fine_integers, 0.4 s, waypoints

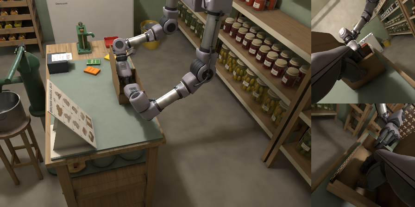R 334 -49 829, -2 -2 -100, -1 100 -2, 28, tips 16 24 124, 22 66 125, 5 68 124, -11 41 64, -27 38 58. L 334 102 857, -1 -46 -89, 2 89 -46, 4, tips 15 -42 123, 22 -61 124, 5 -61 124, -12 -43 56, -28 -40 51. Base. Camera 589 1114 1726, -26 -71 -66, -95 30 6
33372,-4940,82879,145,-31166,291,2790,1579,2447,12431,2222,6638,12463,500,6837,12425,-1140,4069,6407,-2715,3803,5840,33402,10198,85682,-372,-30432,7414,381,1500,-4216,12256,2171,-6097,12446,500,-6095,12441,-1180,-4304,5552,-2776,-4027,5112,0,0,0

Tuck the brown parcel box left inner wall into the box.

32934,-5174,81877,171,-31118,394,3098,1510,2407,12460,2240,7040,12580,500,6952,12518,-1146,4077,6348,-2717,3802,5848,33293,10062,85789,-376,-30926,5184,0,2152,-7459,10382,1975,-4154,11580,500,-4569,11612,-1168,-4301,5546,-2758,-4037,5114,-12,-1,0
